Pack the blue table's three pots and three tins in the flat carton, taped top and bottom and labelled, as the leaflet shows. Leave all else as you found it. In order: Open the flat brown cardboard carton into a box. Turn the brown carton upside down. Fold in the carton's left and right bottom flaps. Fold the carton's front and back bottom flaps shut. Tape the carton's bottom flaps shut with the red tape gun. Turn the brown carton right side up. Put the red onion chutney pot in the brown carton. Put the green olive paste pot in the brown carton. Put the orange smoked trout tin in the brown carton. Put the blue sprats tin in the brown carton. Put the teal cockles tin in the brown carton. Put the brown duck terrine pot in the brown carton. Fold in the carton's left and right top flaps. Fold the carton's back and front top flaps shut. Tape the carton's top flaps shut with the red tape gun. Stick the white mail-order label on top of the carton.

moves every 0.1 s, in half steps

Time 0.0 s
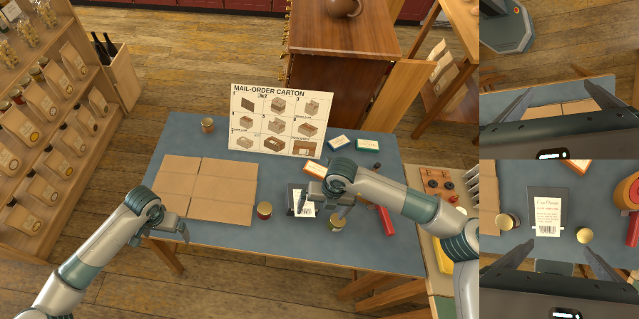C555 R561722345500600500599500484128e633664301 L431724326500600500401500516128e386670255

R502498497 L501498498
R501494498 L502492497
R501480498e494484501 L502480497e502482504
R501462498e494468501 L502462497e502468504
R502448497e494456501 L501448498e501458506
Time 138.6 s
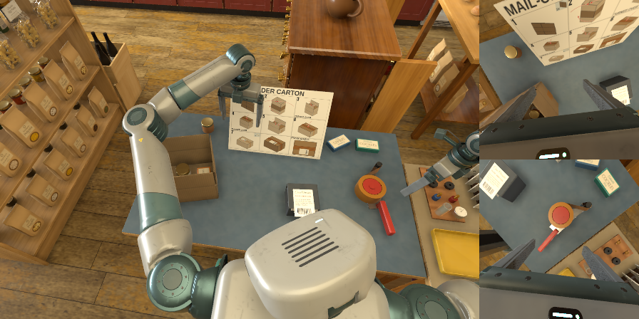C555 R646706363485599507585509552122e685655280 L494691427499600499595500468122e427643378

R643504464494528491500 L501498503501506498500
R643504464494528491500
R646504463494528491500
R644504465494528491500
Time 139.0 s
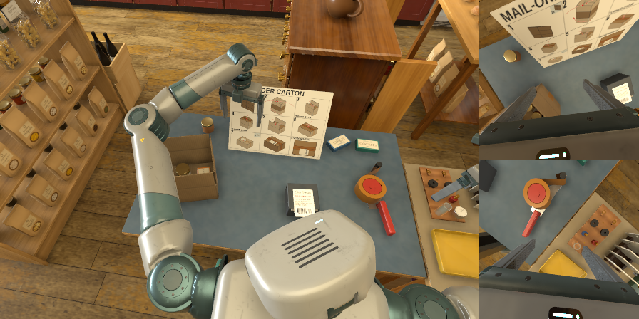C555 R672707357490599505593507536122e686654269 L494691427500600500594500466122e427643378

R640504464494526491500e503492481
R634504465494526491500e501494488
R636502467495526489500e501496496
R636504467495526489500e501500506
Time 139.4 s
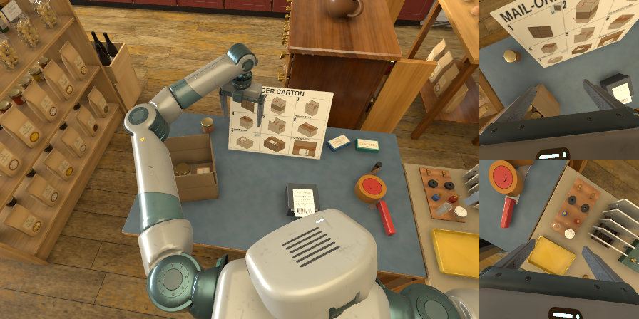C555 R695708351494600503597505522122e686653265 L495691427500600500594500466122e427643378

R622502469494524491500e498500513
R599502475496520492500
R558500486
R523498494
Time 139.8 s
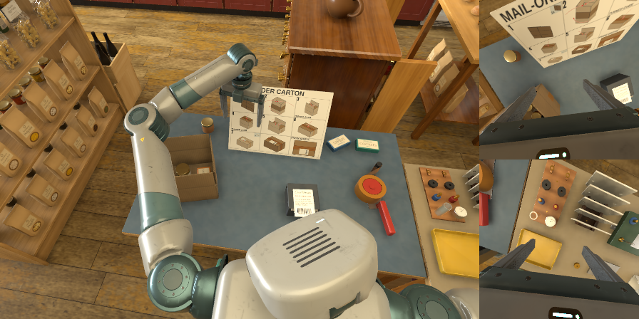C555 R717709345499600500600501507122e686652266 L495691427500600500594500466122e427643378

hold
hold
hold
hold
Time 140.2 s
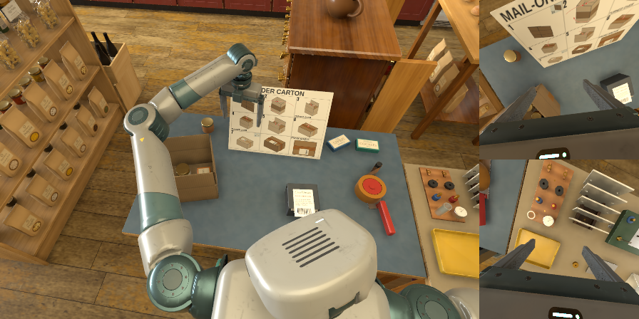C555 R718709345500600500600500507122e686652266 L495691427500600500594500466122e427643378

hold
R496498499 L497498498
R494496501 L494498498
hold
R496496499
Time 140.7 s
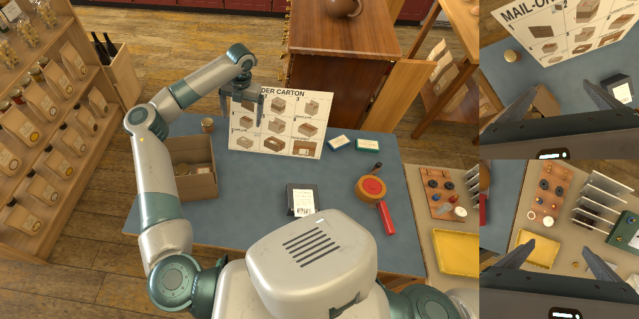C555 R717709346500600500600500507122e686652267 L494691428500600500594500466122e427643378

hold
hold
B501502504
B505509514
B511519529
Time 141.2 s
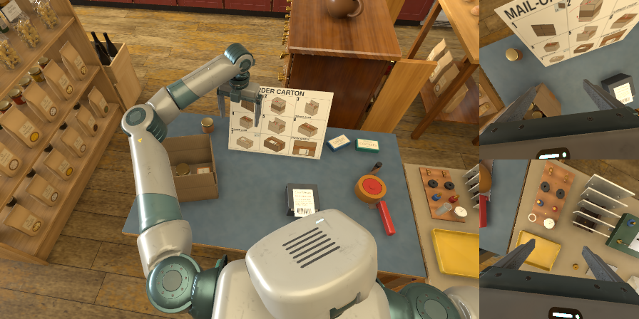C555 R715709350499600500600501509122e685652271 L491690427499600500595501468122e423643378

B516529543
B520538555
B523544564
B524547569
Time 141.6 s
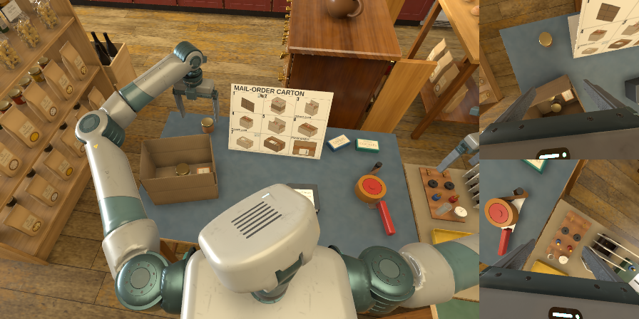C555 R681709391500600500597500525122e665652307 L447692432500600500599500483122e390643371

B524547571
B523545568
B521541562
B519535553
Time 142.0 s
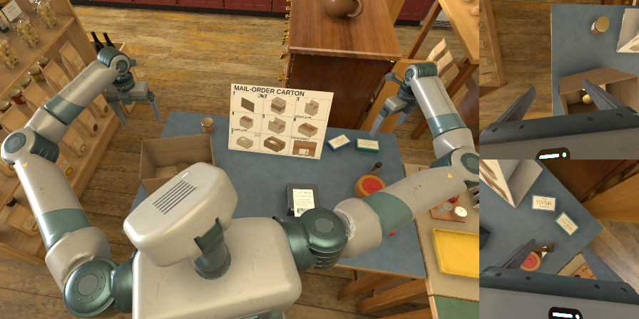C555 R631709432500600500590500544122e633652347 L394691426500600500600500503122e350643355

B515527542
B509517527
B504507511
L511494495
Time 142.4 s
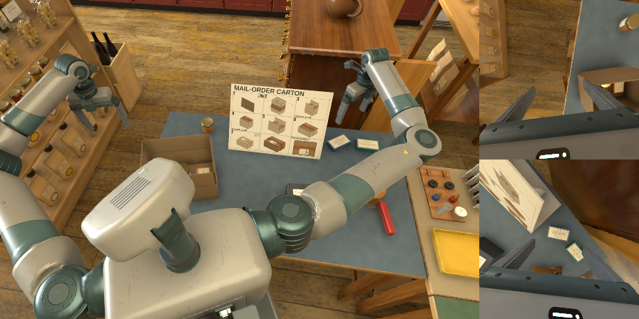C555 R607708447501600500586499552122e616652362 L371692420501600500599499512122e334643345

hold
hold
hold
hold
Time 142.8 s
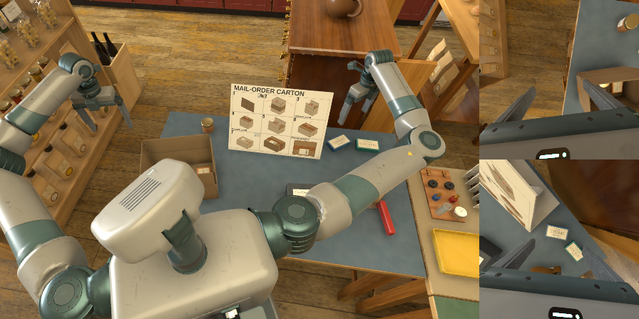C555 R609709447500600500586500551122e616652363 L373691420500600500599500512122e335643346

hold
hold
hold
hold
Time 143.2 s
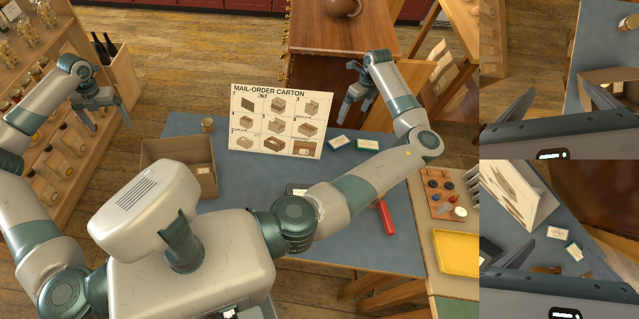C555 R609709447500600500586500551122e616652363 L372691420500600500599500512122e334643346

hold
hold
R498516496
R499536494500502500500
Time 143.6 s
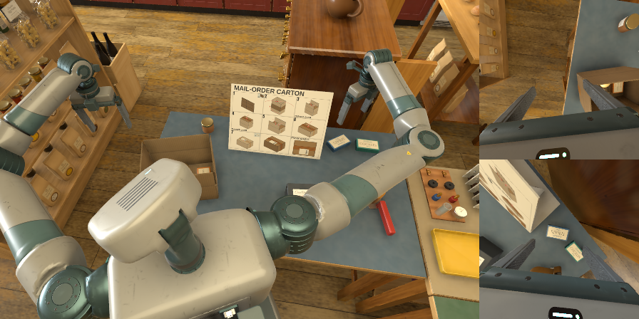C555 R608709447500600500586500551122e616653362 L372691420500600500599500512122e334643346

R500556493500504500500
R499566494500506500500
R498572496
R496576495501506498500
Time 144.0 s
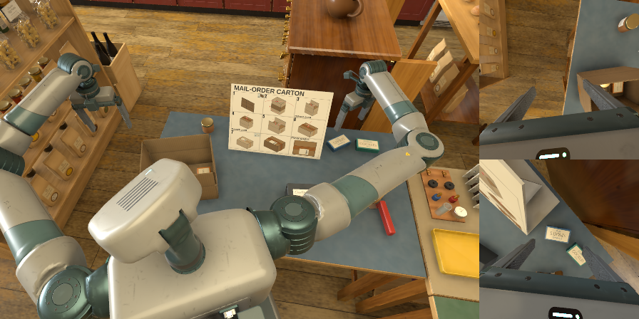C555 R609721446500600499587500549122e617655362 L373691420500600500599500512122e334643346

R493578496
R492580494502506501500
R492582494502504501500
R493584496
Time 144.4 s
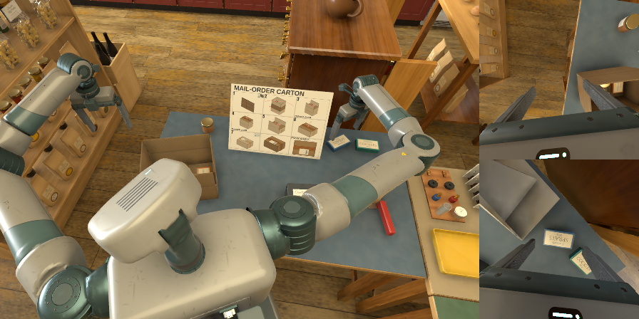C555 R608736446500600500589500546122e617658362 L372691420500600500599500512122e334643346

R495582497
R497576498
R498558499
R498540499
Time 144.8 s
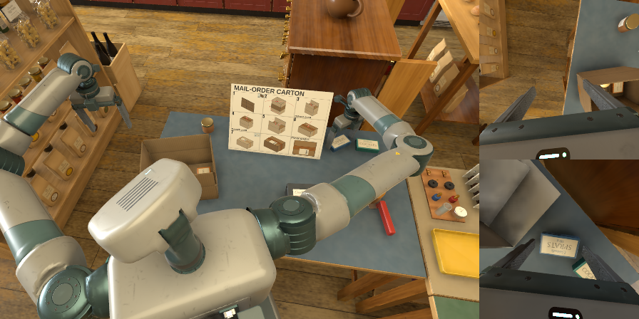C555 R607751446500600500589500546122e615662364 L373691420500600500599500512122e334643346

R499520497
hold
hold
hold
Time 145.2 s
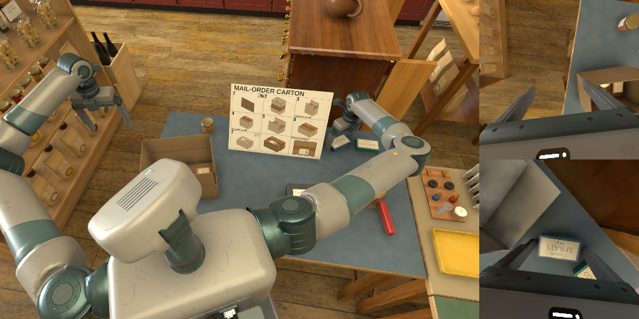C555 R607754446500600500589500546122e615662364 L373691420500600500599500512122e334643346

R499496497500502500464
hold
hold
hold
R498494499 L498502496
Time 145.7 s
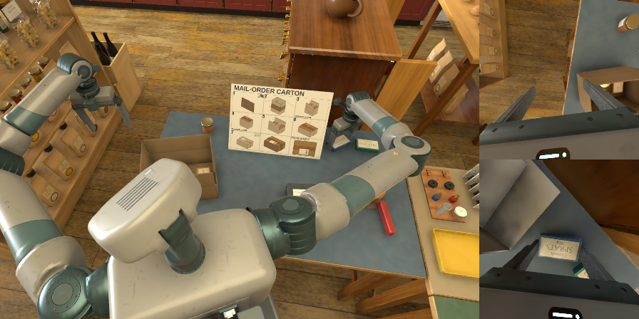C555 R607754446500600500589500545099e615662364 L373691420500600500599500512122e334643346

R498480499 L492522494
R498460496500498500500 L487542491
R495440479500496500500 L485542490
R489426459500490500500 L488528492
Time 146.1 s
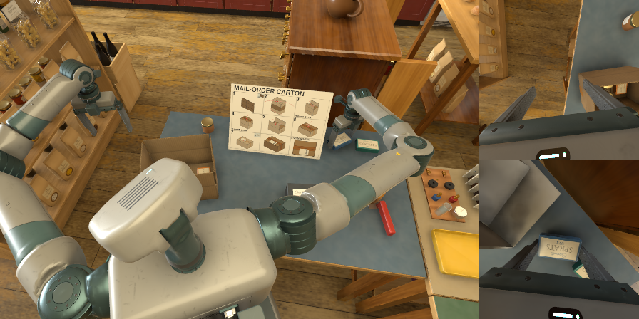C555 R607748445500600500589500546099e616661362 L371697419500600500599500512122e333646345

R478416429500484500500 L494512494
R462412409500478500500
R440414406499476502500
R420420415499474502500
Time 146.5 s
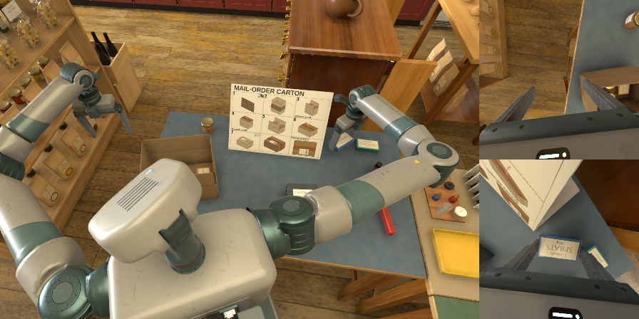C555 R601734432501600501583499556099e623653349 L371699419500600500599500512122e332647344

R402426427499474502500
R389430432497474501500
R380432438497474501500
R376436440497474501500
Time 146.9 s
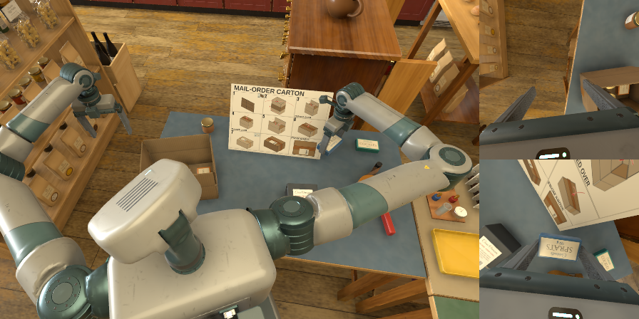C555 R582721420501600501573499569099e625650345 L370699419500600500599500512122e333647344

R376440445499474502500
R376444448498474503500
R374446451498474503500
R370448453497474501500
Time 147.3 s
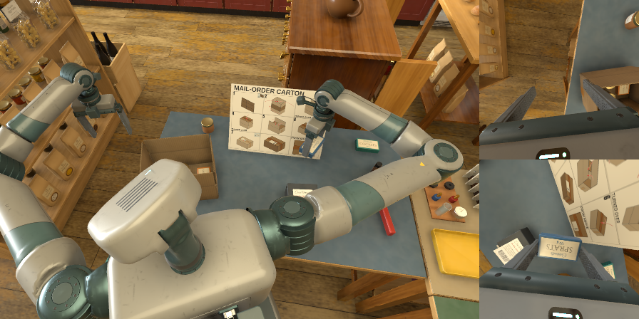C555 R560711411500600501561499580099e622652352 L370699419500600500599500512122e333647344

R364450454497472501500
R361454456499472502500e434506608
R363458460499472502500e426498609
R365462464499472502500e411492614
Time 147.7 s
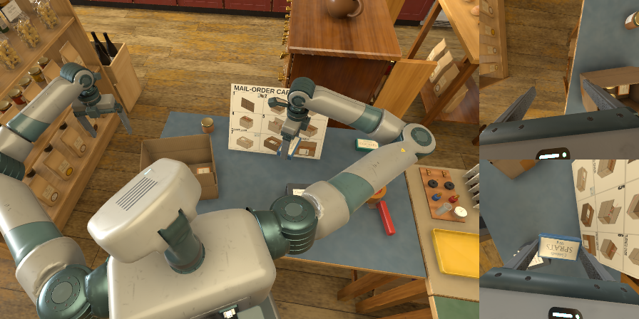C555 R536703404500600501546499589099e612654370 L370699419500600500599500512122e333647344

R362468469499470502500
R355472472499470502500
R352478477500470500500e368486616 Le503502502
R352482480500470500500e362474604
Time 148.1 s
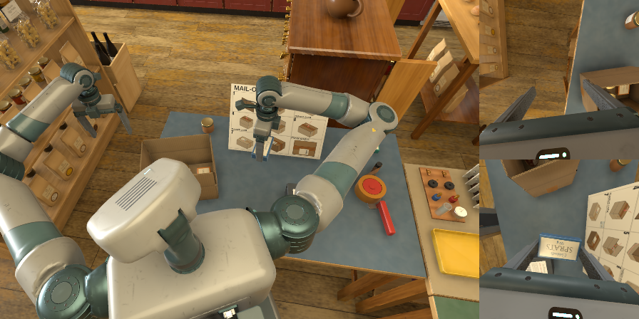C555 R511698399500600500529500596099e592653391 L370699419500600500599500512122e333647344

R356486485500470500500e363460588
R361488488499470502500e366460573
R361494491501472503500e361472563
R358496496501472503500e354486556
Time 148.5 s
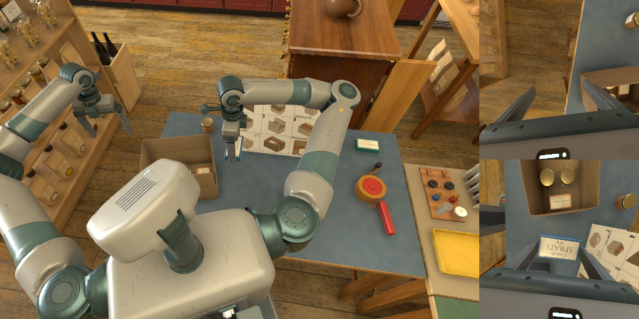C555 R485697398501600500511500599099e567646406 L370698419500600500599500512122e332646344

R357502497501472503500e355498547
R363500499501472503500
R382502500502476501500
R408502500502480501500
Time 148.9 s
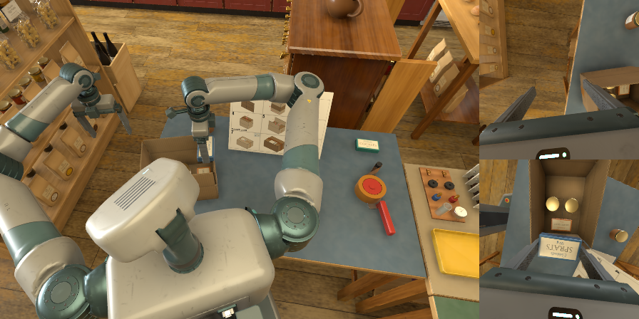C555 R460697398501600500494500600099e541645414 L370699419500600500599500512122e332646344

R445502499
hold
hold
hold
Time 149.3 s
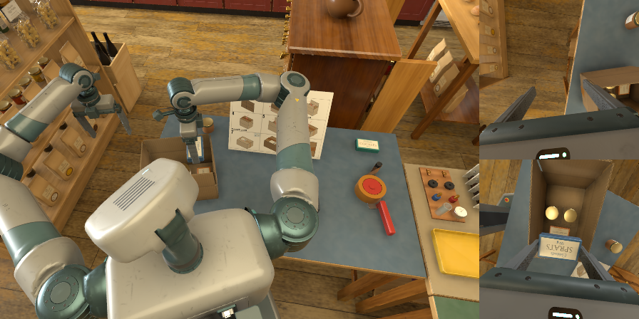C555 R453698398500600500489500599099e534645415 L370699419500600500599500512122e332646344

hold
hold
hold
hold
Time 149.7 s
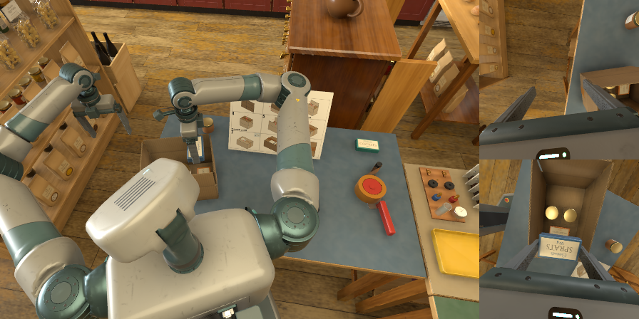C555 R453698398500600500489500599099e535646415 L370699419500600500599500512122e332646344

R504498498
hold
hold
hold
R503522499
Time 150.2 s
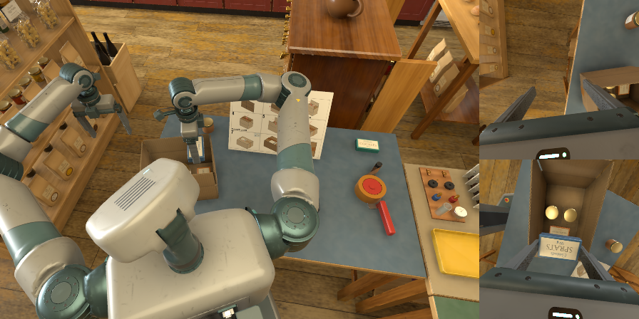C555 R453698398500600500489500599099e535646415 L370699419500600500599500512122e332646344

R503550499
R504588498
R503612499
R504624498
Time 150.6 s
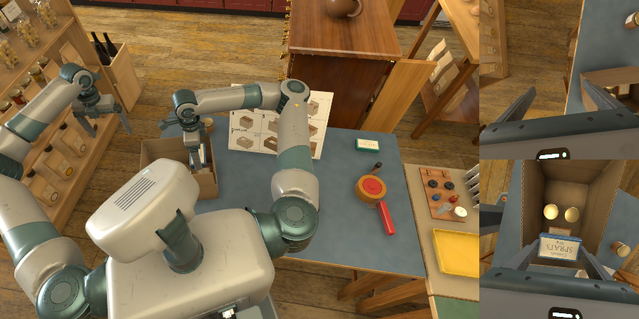C555 R454711399500600500489500599099e536655415 L370699419500600500599500512122e332646344

R502624497
R501620498
R501614498
R501596498
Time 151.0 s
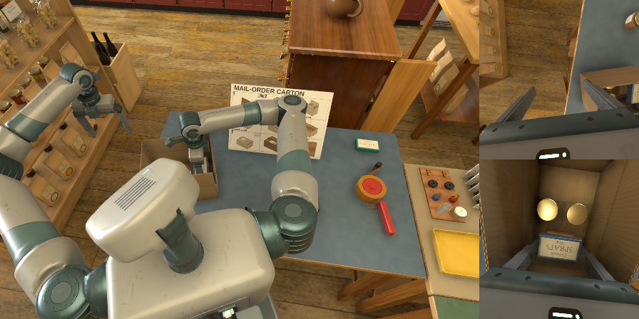C555 R454734399500600500489500599099e537669413 L370699419500600500599500512122e332646344

R502572497e503538492
R501544498
R501526498
hold
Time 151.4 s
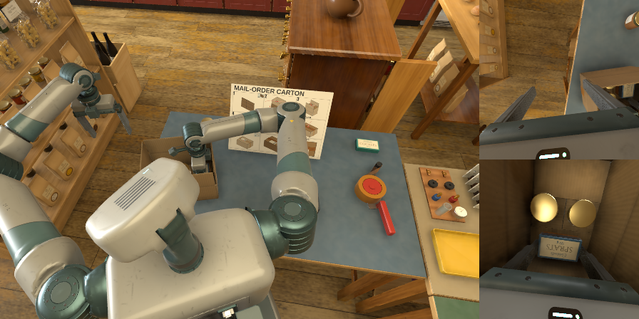C555 R454745399500600500489500599099e537674412 L370699419500600500599500512122e332646344

hold
hold
R501500498500498500523
hold
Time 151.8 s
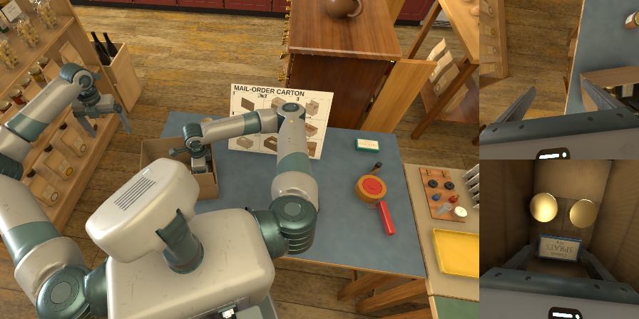C555 R454746399500600500488500599117e537675412 L370699419500600500599500512122e332646344

R501498498
hold
R501494498
R501478498
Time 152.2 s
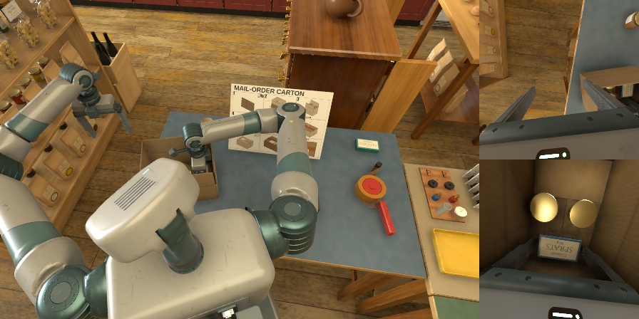C555 R454745399500600500488500599122e537675412 L370699419500600500599500512122e332646344

R501456498
R501424498
R501396498
R501368498
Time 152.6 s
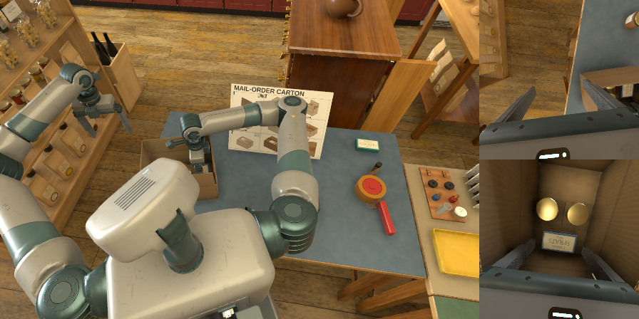C555 R454731399500600500488500599122e537668413 L370699419500600500599500512122e332646344

R502350497500502500500
R510346500500504500500
R528358502500508500500
R567394512500518500500e562432491
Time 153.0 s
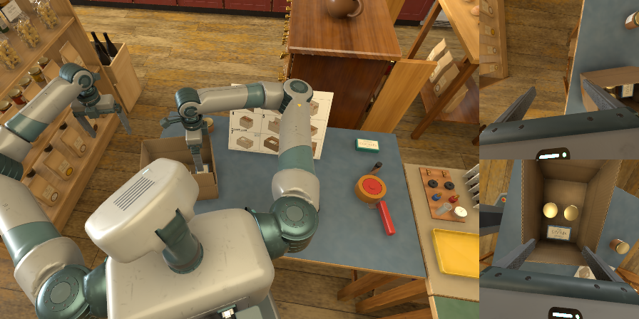C555 R456704399499600501491499600122e538652414 L370699419500600500599500512122e332646344

R606436521498530499500
R633474528498538499500
R643496532498542499500
R641510530500540500500
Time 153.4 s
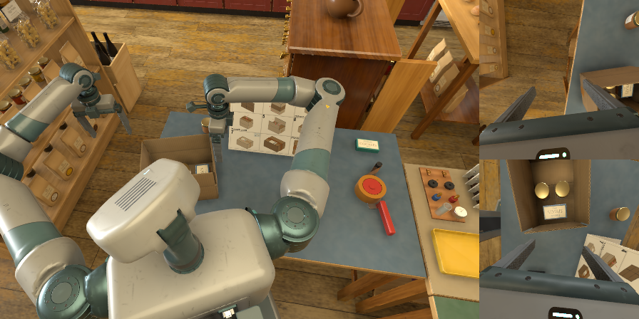C555 R480700404499600500515500599122e560648409 L370699419500600500599500512122e332646344

R636516531500540500500
R634520530499538497500
R636524531499540497500
R640526532499540497500
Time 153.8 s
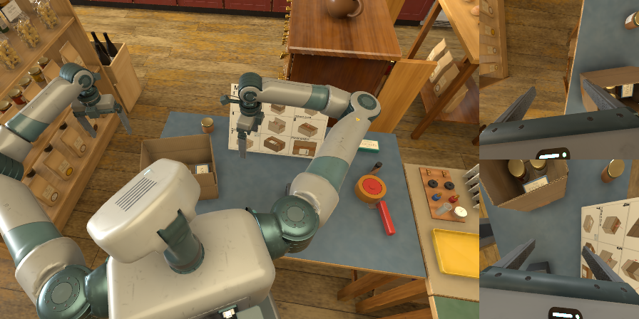C555 R504704410500600500539500592122e584651397 L370699419500600500599500512122e332646344

R642526533501542498500e612506414
R642526533501540498500
R640528532501540498500
R640530532501540498500
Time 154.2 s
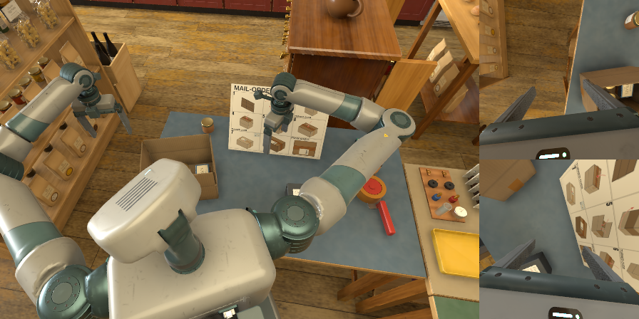C555 R530709416500600500561500579122e604652380 L370699419500600500599500512122e332646344

R638530531500540500500
R634528530501540498500
R631528528501538498500
R630528530501538498500
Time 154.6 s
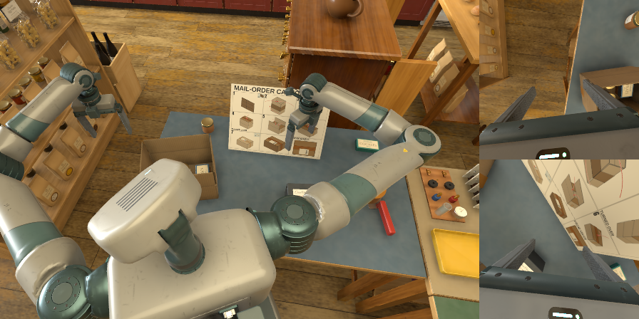C555 R555715422500600499579501562122e615653364 L370699419500600500599500512122e332646344

R636532531501540498500
R637532533501540498500
R638534531501540498500
R638534531501540498500
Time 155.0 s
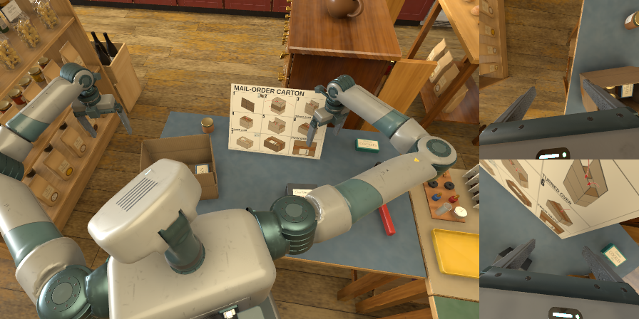C555 R580721428499600499592501540122e621652354 L370699419500600500599500512122e332646344

R638536531501540498500
R638536531501540498500
R636536531502540497500
R631536531504540498500
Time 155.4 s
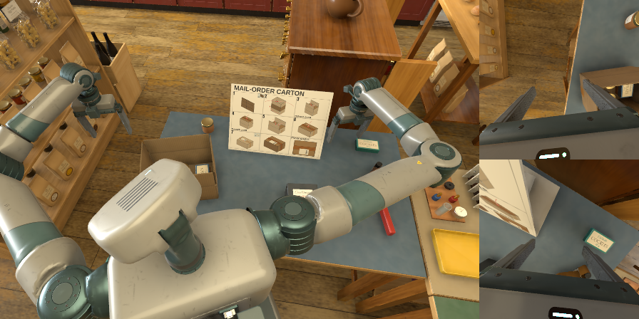C555 R606729434500600499599501516122e623652350 L370699419500600500599500512122e332647344

R627536530502538497500
R627536530501538498500
R627536530501538498500
R614534529501534498500e477514548
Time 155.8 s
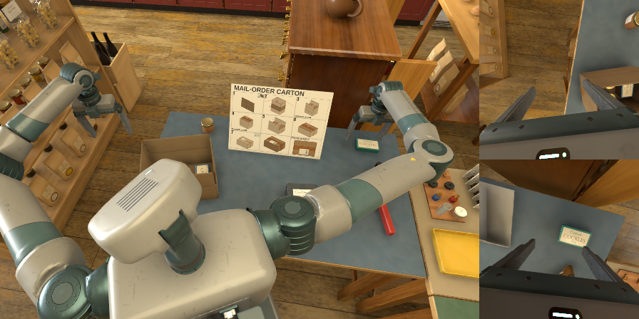C555 R630736439499600499600501492122e621655354 L370699419500600500599500512122e332647344

R594528522502528497500
R555514515
R523502506502508497500
hold
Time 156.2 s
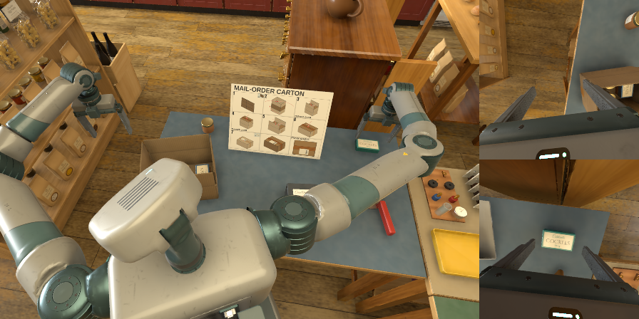C555 R640739441500600500598500481122e618656360 L370699419500600500599500512122e332647344

R496496499501500498500
hold
R498502499
R499516502
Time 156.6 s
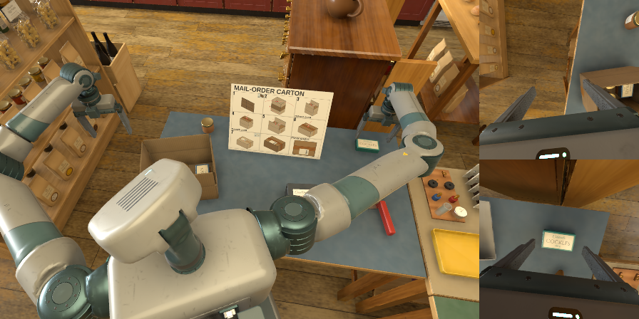C555 R639739441500600500598500482122e618656360 L370699419500600500599500512122e332647344

R499536502
R497558501
R497570501500502500500
R498558499
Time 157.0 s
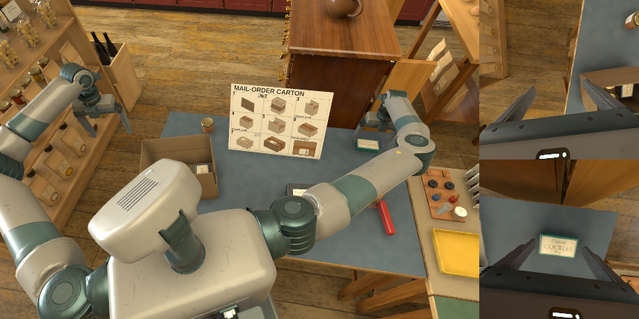C555 R639750442500600499598500481122e616659363 L370699419500600500599500512122e332647344

R498538499
R498516496
R498504496
hold
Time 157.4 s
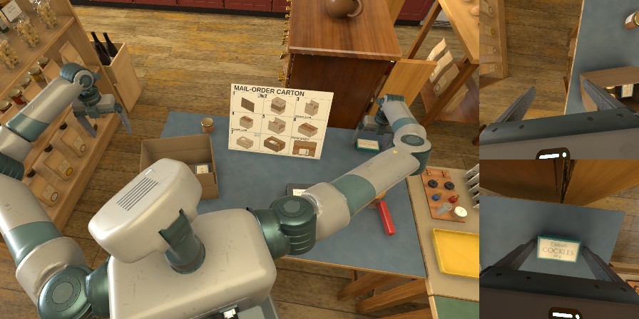C555 R639754442500600500598500481122e615661364 L370699419500600500599500512122e332647344

hold
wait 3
R498494496
hold
hold
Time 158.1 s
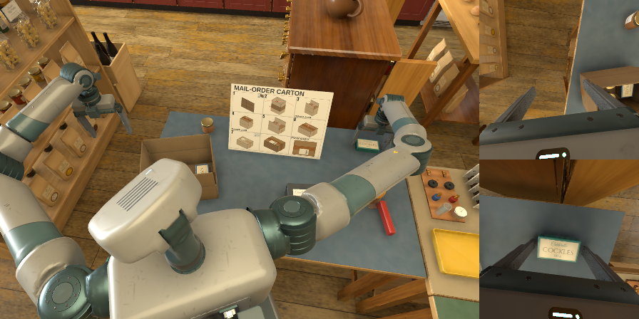C555 R639754442500600500598500481122e615661364 L370699419500600500599500512122e332647344

R497496498
hold
hold
R498496496500500500464
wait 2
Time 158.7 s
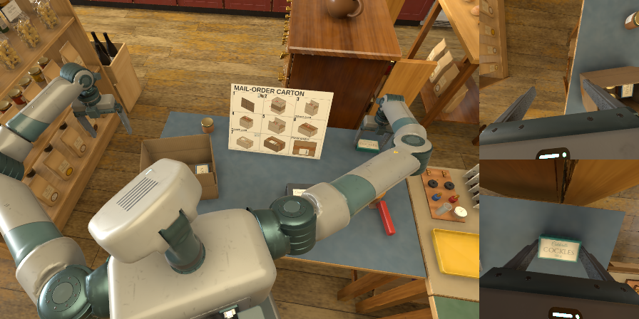C555 R639754442500600500598500481099e615661364 L370699419500600500599500512122e332647344

hold
R498494499
R498480499
R495462497500498500500
R473444486500492500500
